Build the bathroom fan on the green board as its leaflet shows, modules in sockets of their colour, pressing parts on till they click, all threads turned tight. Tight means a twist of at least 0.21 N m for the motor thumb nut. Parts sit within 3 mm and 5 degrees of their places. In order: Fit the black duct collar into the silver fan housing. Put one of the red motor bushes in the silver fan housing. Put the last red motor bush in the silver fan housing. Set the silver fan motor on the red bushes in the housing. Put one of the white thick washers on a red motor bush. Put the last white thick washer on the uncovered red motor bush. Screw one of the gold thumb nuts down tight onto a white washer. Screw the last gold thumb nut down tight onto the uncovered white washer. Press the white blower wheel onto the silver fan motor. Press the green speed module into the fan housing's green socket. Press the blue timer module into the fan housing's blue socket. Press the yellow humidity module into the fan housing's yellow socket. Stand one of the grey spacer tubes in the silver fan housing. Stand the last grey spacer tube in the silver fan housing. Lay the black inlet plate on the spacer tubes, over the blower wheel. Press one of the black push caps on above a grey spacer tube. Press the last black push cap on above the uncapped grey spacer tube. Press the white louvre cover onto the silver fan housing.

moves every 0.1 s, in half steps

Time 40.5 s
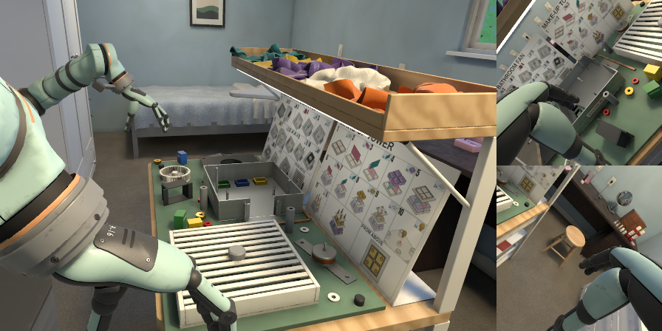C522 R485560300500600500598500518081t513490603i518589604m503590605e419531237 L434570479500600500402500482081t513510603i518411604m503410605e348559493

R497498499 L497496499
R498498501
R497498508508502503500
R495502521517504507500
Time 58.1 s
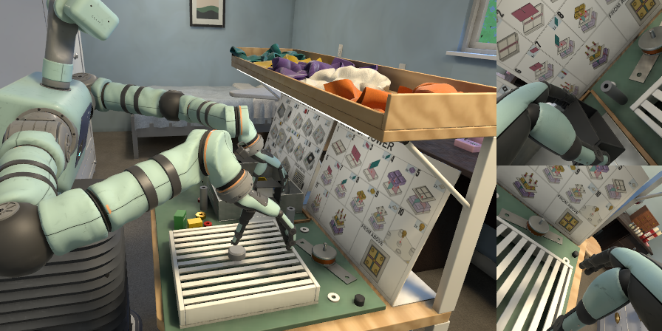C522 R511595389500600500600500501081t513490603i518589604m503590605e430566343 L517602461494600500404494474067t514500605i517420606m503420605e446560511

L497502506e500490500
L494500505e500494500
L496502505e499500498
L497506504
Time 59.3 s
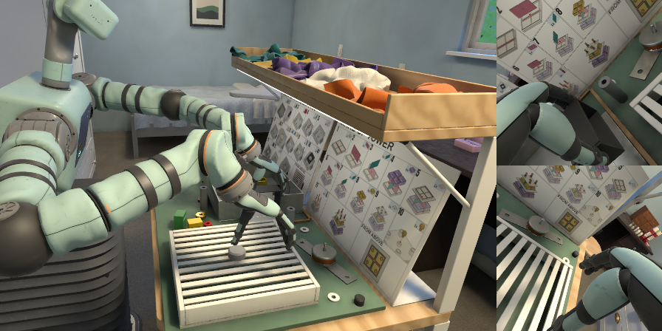C522 R511595389500600500600500501081t513490603i518589604m503590605e430566343 L517606462499600501404499474067t512500605i517421606m503420605e447560513

hold
hold
hold
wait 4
L494516501
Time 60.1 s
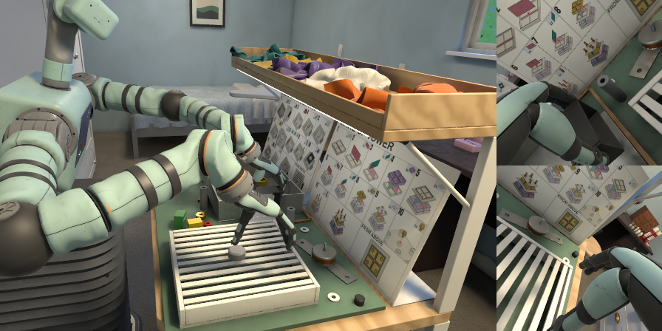C522 R511595389500600500600500501081t513490603i518589604m503590605e430566343 L517606461499600501404499474067t512500605i517421606m503420605e446560513

L494538501
L496544502
L496538502499500498500
L496520502
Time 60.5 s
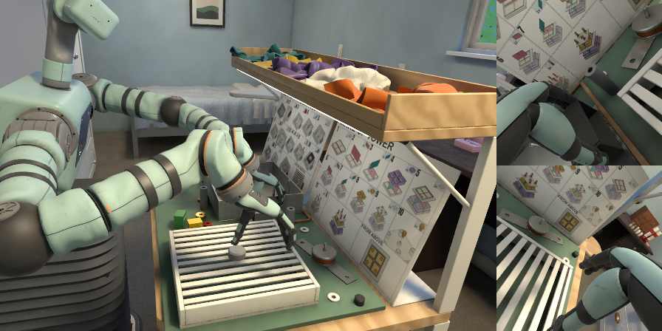C522 R511595389500600500600500501081t513490603i518589604m503590605e430566343 L517616461499600501404499474067t512500605i517421606m503420605e446565513

L496504502
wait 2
Lt501486500i500509501m500504500
Lt500501500i500501500m500501500
Li500499500m500499500
Lt500501500i500498500m500498500
Lt500501500i500498500m500497500
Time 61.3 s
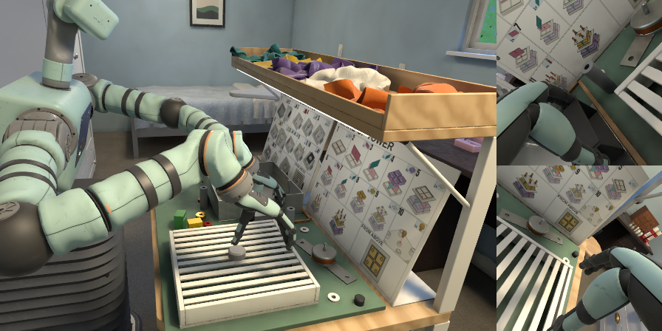C522 R511595389500600500600500501081t513490603i518589604m503590605e430566343 L517617461499600501404500474073t512503605i517417605m503417605e446566513

Lt500502500i500498500m500497500
Lt500503500i500497500m500496500
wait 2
Lt500499500
L496496502i500501500
hold
L496494502i500501500
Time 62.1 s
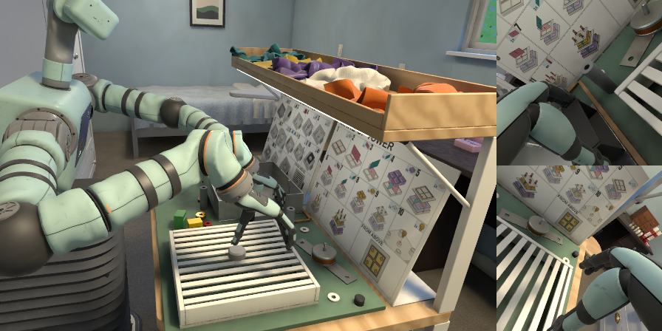C522 R511595389500600500600500501081t513490603i518589604m503590605e430566343 L517616461499600501404500474078t512505604i518415605m503414605e446566513

hold
L496484502t500501500m500499500
L496464502t501502500i500499500
L494448501
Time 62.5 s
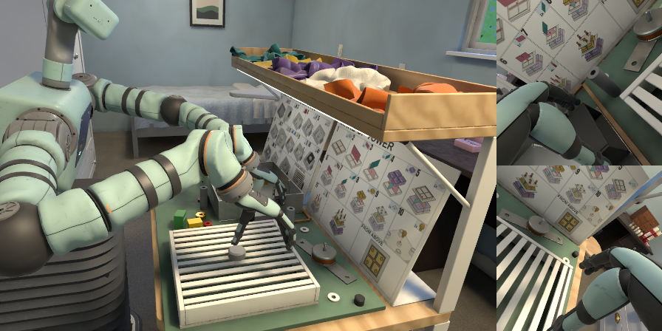C522 R511595389500600500600500501081t513490603i518589604m503590605e430566343 L517611461499600501403500474080t512507604i518414605m503413605e446564513

L487444500500502500500t501501500i500499500
L470448498500510500500t500501500e507472526
L444456491499520498500
L432466490501522497500
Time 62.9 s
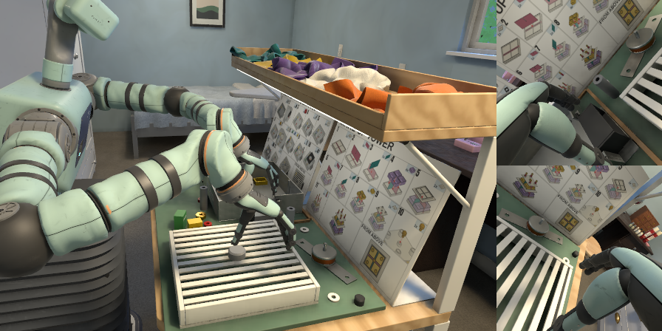C522 R511595389500600500600500501081t513490603i518589604m503590605e430566343 L509602460501600501401501484081t513508604i518414605m503413605e448558520

L437478492501520497500
L456488494500514500500
hold
hold
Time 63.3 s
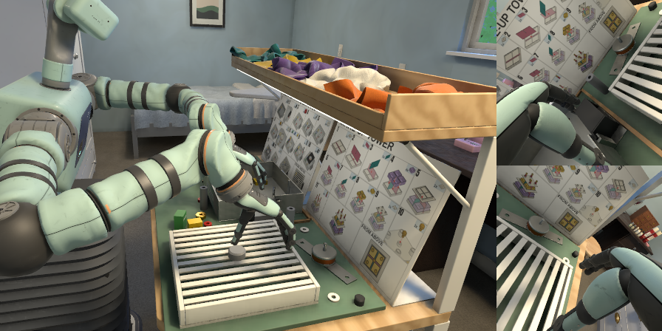C522 R511595389500600500600500501081t513490603i518589604m503590605e430566343 L502600459502600501400502491081t513508604i518414605m503413605e448557526

hold
hold
Lm500501500
Lt500501500i499499500m500512499
Lt500502499i497498499m500533489
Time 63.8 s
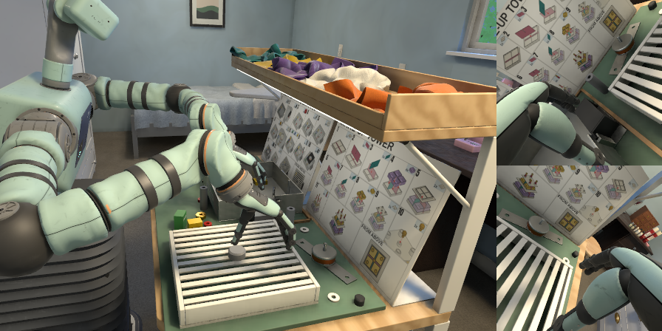C522 R511595389500600500600500501081t513490603i518589604m503590605e430566343 L502600459502600501400502491078t513508604i517413605m503421605e448557526

Lt500502499i496498499m501545470
Lm502535461
Lt500501500i498498499m502517470
Lm501504485
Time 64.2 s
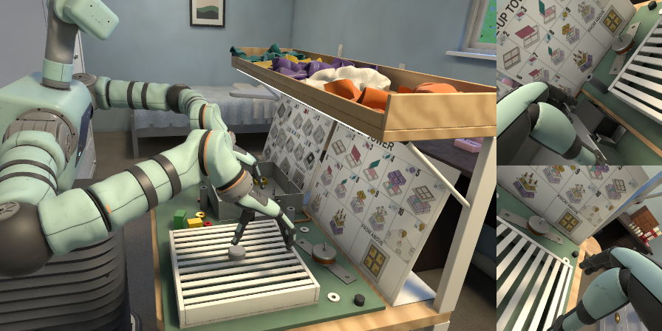C522 R511595389500600500600500501081t513490603i518589604m503590605e430566343 L502600459502600501400502491060t513510603i513412604m505463566e448557526

hold
Lm500500498
L483496498500504500500t500495501i500505501
L458496493499512498500t500491500i499511495
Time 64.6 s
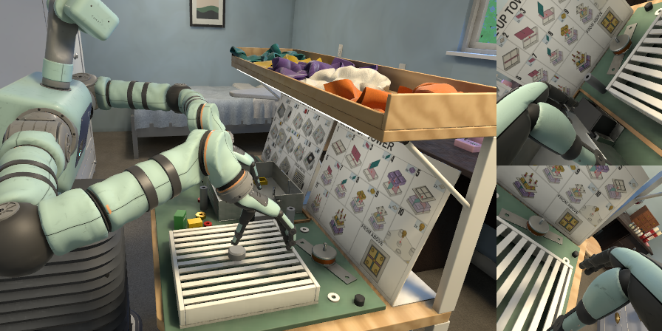C522 R511595389500600500600500501081t513490603i518589604m503590605e430566343 L499600458502600501400502494055t513508604i513417606m505463563e448557527

L434500489498522496500t500489495i500512491
L411506485500530496500t500487488i500508488
L409528484501530497500t500489487i501508489
L428560488499524498500t501489491i501510494
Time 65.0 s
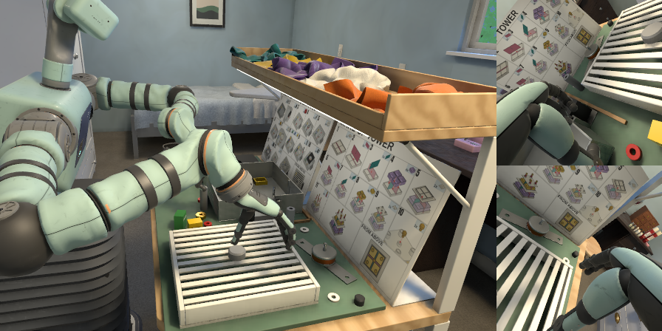C522 R511595389500600500600500501081t513490603i518589604m503590605e430566343 L482605455506600500401506514032t513492593i513432593m505463563e448559533

L455572492498516501500t500498500i500501500
L478564496t500493499i501506498m500500498
L491542500t500496499i500501499m500501500
L494516501500500500500t500492497i501508497m500500499
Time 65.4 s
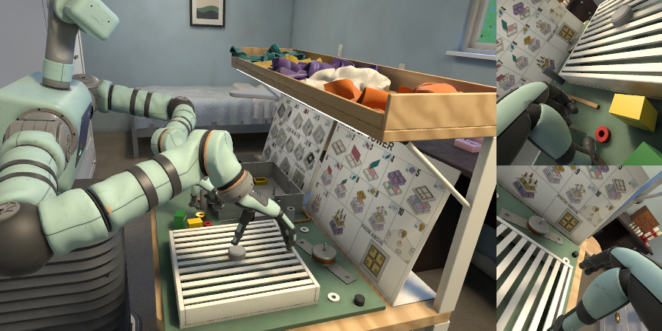C522 R511595389500600500600500501081t513490603i518589604m503590605e430566343 L478617454505600499402505519022t513485591i514437591m505464562e447569534

Lt500500499i500501500m500500501
Lt500499499i500503500
L499498503t501493498i501507498m500500498
L499512503t500501500i500499500m500500501
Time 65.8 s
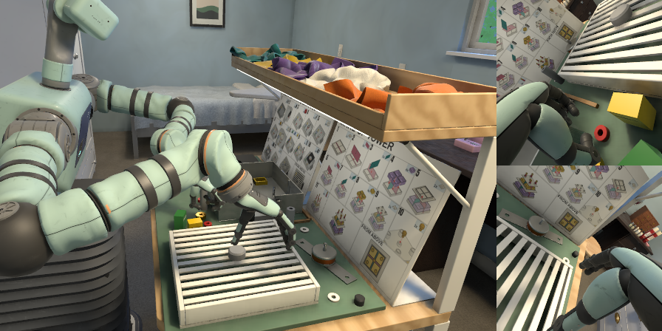C522 R511595389500600500600500501081t513490603i518589604m503590605e430566343 L478617454505600499402505519015t514480590i514443590m505463561e447569534

L499534503t500502501i499496501m500500501
L498548501t500504501
L498550501
L498536501i500499500
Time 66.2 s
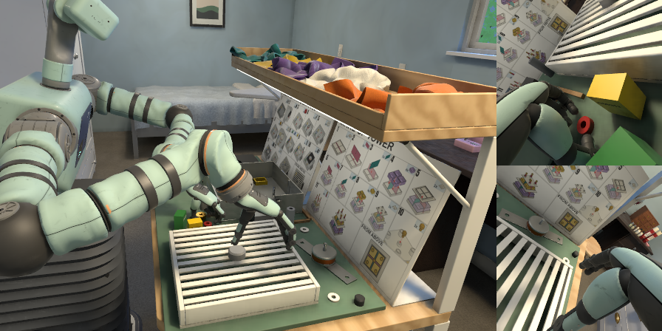C522 R511595389500600500600500501081t513490603i518589604m503590605e430566343 L478628454505600499402505519021t514484591i514438591m505463563e445575534

L496514502
L496500502
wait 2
Lt500495500i500505500
hold
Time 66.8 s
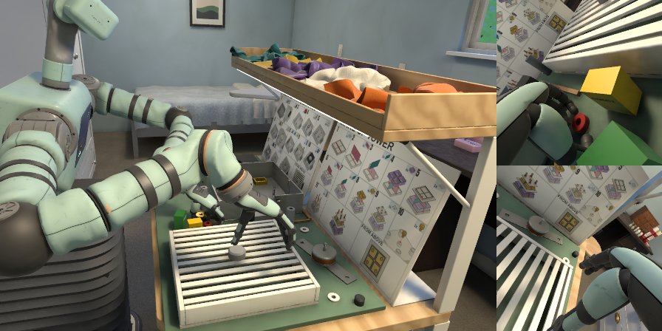C522 R511595389500600500600500501081t513490603i518589604m503590605e430566343 L478629455505600499402505519020t514483590i514438591m505463563e445577534

Li501505500
Li501505500
Li501505500
Lt501498500i501505500
